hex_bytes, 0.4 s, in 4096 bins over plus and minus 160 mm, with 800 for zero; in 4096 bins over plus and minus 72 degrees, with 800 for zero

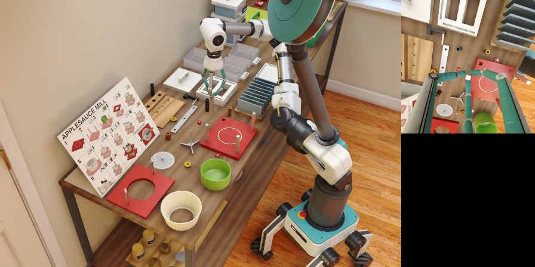R 56 1181 1501, -1 100 0, 72 1 -69, 12, tips 0 -12 200, 11 6 199, -10 7 200. Base. Camera 2119, 0 69 73, 100 0 0

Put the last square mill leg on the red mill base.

8CC9828D97FC7FC7F2FFF8008008007FF814802800800800800800800
